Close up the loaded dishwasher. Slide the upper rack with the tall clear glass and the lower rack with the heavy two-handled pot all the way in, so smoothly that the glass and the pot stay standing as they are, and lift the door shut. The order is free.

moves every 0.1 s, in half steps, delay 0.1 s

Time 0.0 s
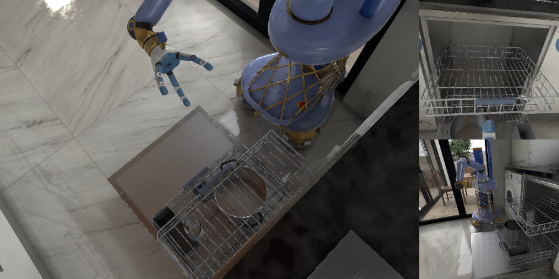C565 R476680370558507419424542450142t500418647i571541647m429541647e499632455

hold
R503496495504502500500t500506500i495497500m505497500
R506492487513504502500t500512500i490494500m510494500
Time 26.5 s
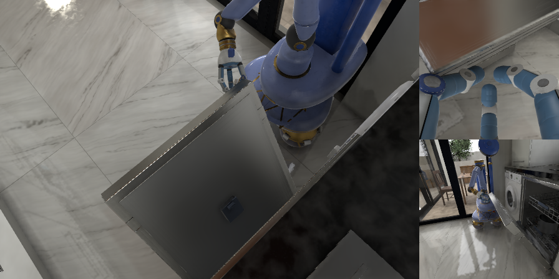C565 R511732399510542410411545511013t500485646i512507646m487507646e567654465

R558442435
R559444433498498499500
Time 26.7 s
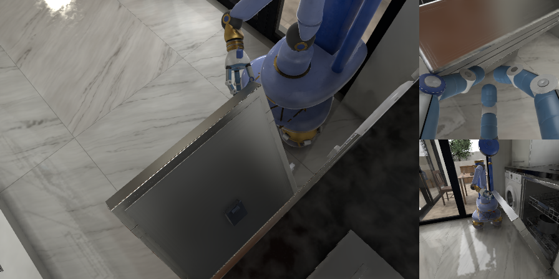C565 R518726392510542410411545511013t500485647i512507646m487507646e577654463

R560448431t500498501
R562450430
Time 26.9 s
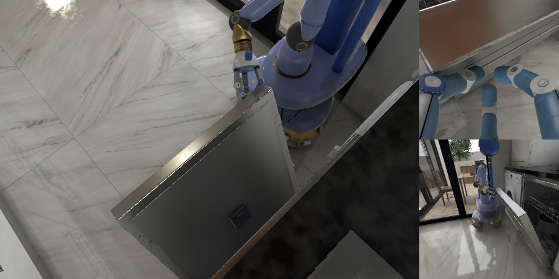C565 R524720385511542410411545510013t500486646i512507646m487507646e585654463

R565454429500500500500
R566458427500498500500
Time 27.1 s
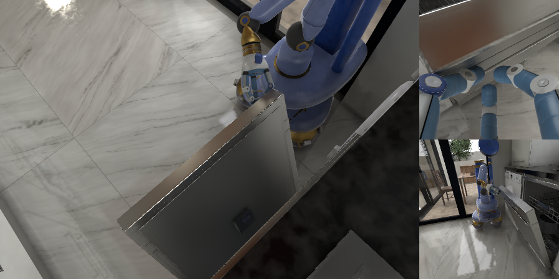C565 R531714377511542410411545510013t500486647i512507646m487507646e592655463

R563462428
R563464428498500499500t500495502
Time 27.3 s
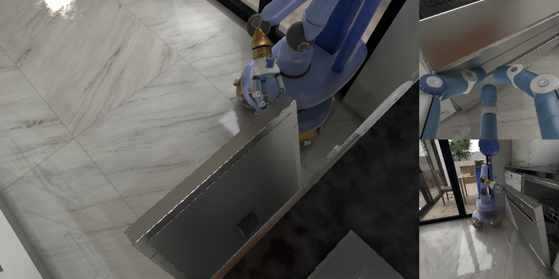C565 R536711371512542410411545509012t500487646i512507646m487507646e597656464

R564468426
R563472428498498499500t500492503
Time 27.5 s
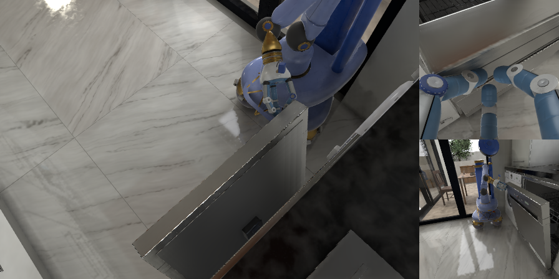C565 R545706362512542410411545509010t500490645i512507646m487507646e600657465

R554478437t500490503
R548482446t500490504e500502496
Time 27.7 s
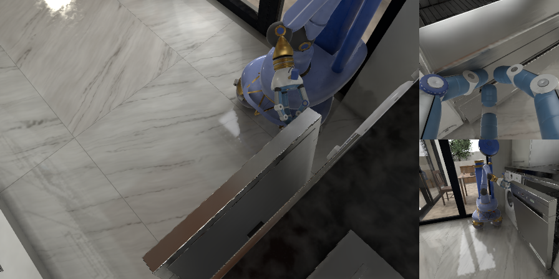C565 R552703354513541410411546508010t500490645i512507646m487507646e600657465

R539486456t500490504e501502494
R531490464497498501500t500490504
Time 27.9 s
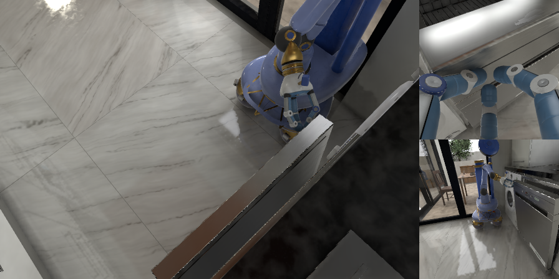C565 R557701348513541410412546508011t500488645i512507646m487507646e600657465

R525492470
R523494475t500491503
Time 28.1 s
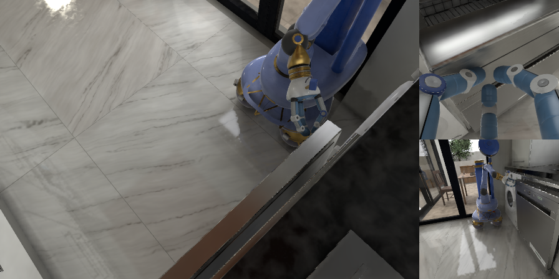C565 R561700344514541410411546507012t500487646i512507646m487507646e600657464

R519496478t500491503
R518496477t500491504
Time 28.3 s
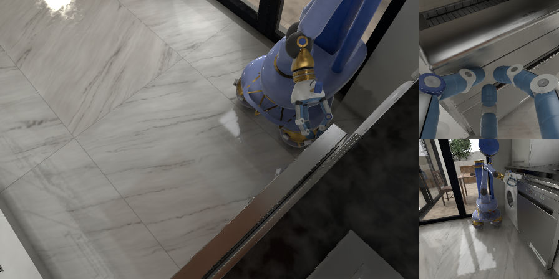C565 R563700342514541410411546507012t500486646i512507646m487507646e599657464

R517496479
R514496480
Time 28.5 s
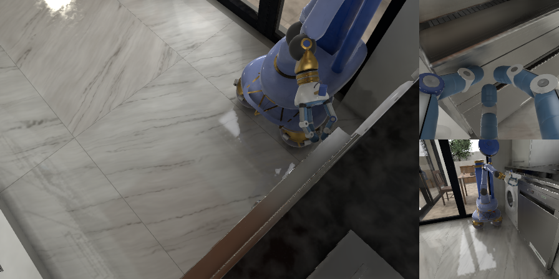C565 R565699340514541410411546507013t500485646i512507646m487507646e598656464

R513498482t500502499
R511498485t500506497
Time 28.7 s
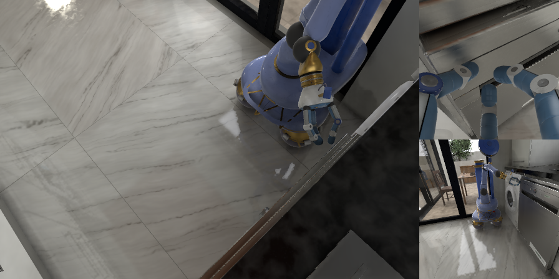C565 R568699337514541410411546507018t500478650i512507646m487507646e597656463

Rt500507497
hold
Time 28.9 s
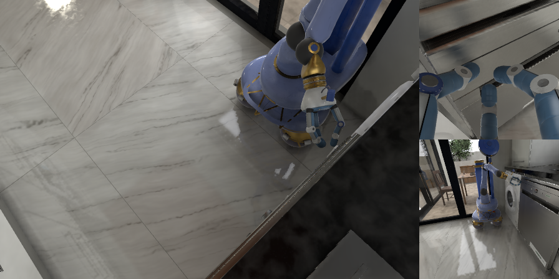C565 R569699335514541410411546507016t500481648i512507646m487507646e596656463

hold
hold
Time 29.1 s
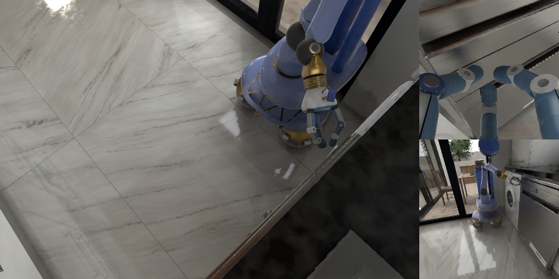C565 R569698335514541410411546507013t500484647i512507646m487507646e596656463

R486500515t500496500i504502500m496502500
R470500530502500501500t500490500i509505500m491505500
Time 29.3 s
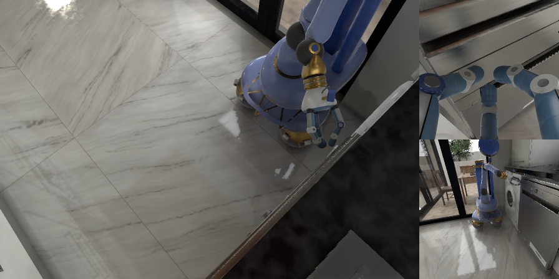C565 R569698335514541410411546507013t500485647i512507646m487507646e596656463

R456498541506500501500t500486500i513508500m487508500e517504502
R444498547513500502500t500483500i516509500m485509500e511502496
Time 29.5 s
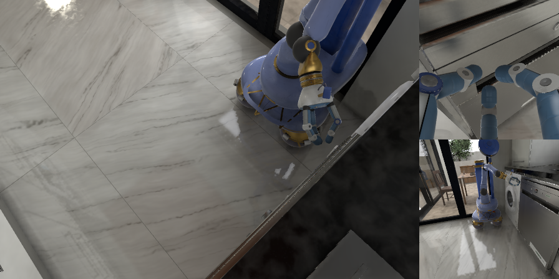C565 R566698338514541410411545507021t500481647i515509646m484509646e597656464

R440494547519498502500t500483500i516509500m484509500e497500492
R436492545525500503500t500482500i517509500m484509500
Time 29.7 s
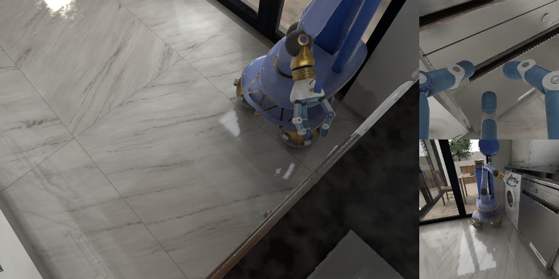C565 R560698343514544411411545509041t500470647i524514646m476514646e599657463

R437494539527500504500t500483500i516509500m484509500
R436492536527500504500t500483500i516510500m483510500
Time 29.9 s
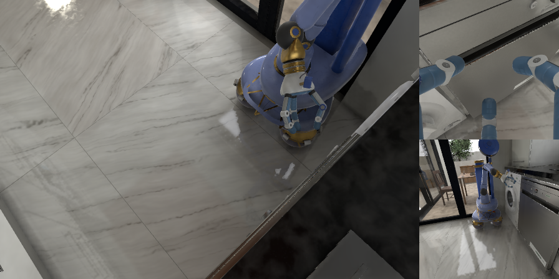C565 R553698348513552416410543512064t500459647i534520646m466520646e598656462

R439492535529500505500t500483500i516510500m483510500
R442492534527500504500t500482500i516510500m484509500
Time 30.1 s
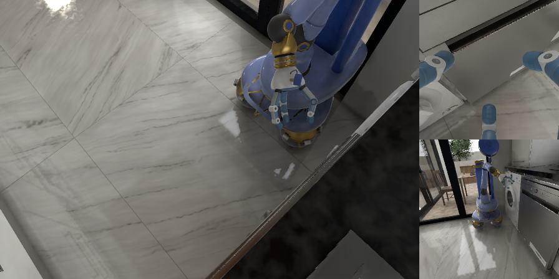C565 R546697352513560421410540516086t500448647i544525647m456525647e594656461

R448494530522502504500t500482500i516509500m484509500
R462496524519502502500t500483500i516509500m484509500
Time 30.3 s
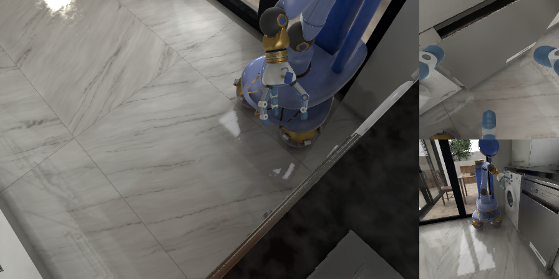C565 R540696356512568428409537520110t500437647i554531647m446531647e589655460

R481496511t500488500i512507500m488507500
hold
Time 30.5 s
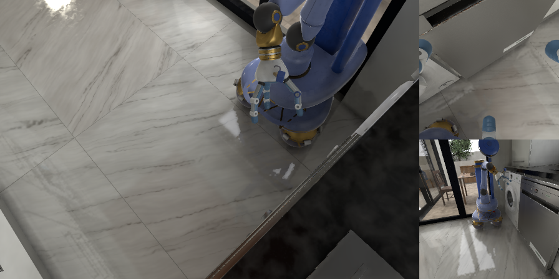C565 R536696359511573433409534523134t500425647i564538647m435537647e586654460

R500500500t500497500i502501500
hold
